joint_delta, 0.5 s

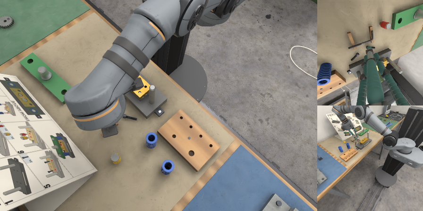R joints 51 30 53 52 -52 110 -56, 141 -541 939, -32 21 -92, -82 -54 16, 26. Torso joints 717. Base. Camera 405 -645 1564, -24 31 -92, 71 70 5

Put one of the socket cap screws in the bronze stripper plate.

R489513513503500482535500 B500500500
